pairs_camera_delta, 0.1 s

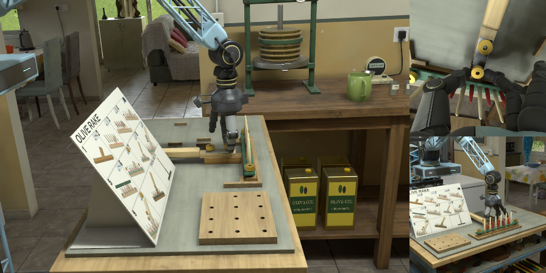R 74 18 1364, 5 94 34, -17 -33 93, 25, tips 0 -26 175, 30 118 163, 0 23 178, -30 117 163. Base. Camera 565, -5 -94 -34

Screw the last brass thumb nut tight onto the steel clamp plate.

position x=-1 y=+0 z=+0 rotation rx=-1.3 ry=-21.8 rz=-8.2 grip=-1 thumb thumb_x=+0 thumb_y=+1 thumb_z=+0 index index_x=+0 index_y=+7 index_z=-6 middle middle_x=+0 middle_y=-1 middle_z=+0 ring ring_x=+0 ring_y=+7 ring_z=-6 | base forward=+0 left=+0 turn_left=+0.0
